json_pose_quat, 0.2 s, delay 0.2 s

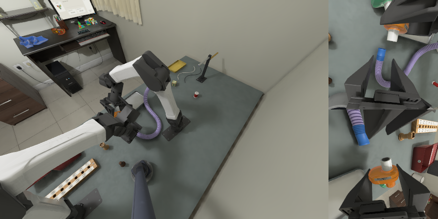R 319 -62 75, -15 57 -81, -16 79 59, 67. L 237 -65 85, 31 -21 -92, 18 -94 28, 48. Camera -107 -47 633, 42 -37 -83, -66 -75 0
{"right": {"position": [0.319, -0.062, 0.075], "rotation": [0.050, 0.101, -0.946, -0.304], "gripper": 0.067}, "left": {"position": [0.237, -0.065, 0.085], "rotation": [0.127, 0.975, 0.110, 0.147], "gripper": 0.048}}

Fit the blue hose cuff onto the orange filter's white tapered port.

{"right": {"position": [0.322, -0.058, 0.073], "rotation": [0.045, 0.119, -0.938, -0.322], "gripper": 0.062}, "left": {"position": [0.238, -0.071, 0.082], "rotation": [0.127, 0.975, 0.111, 0.147]}}
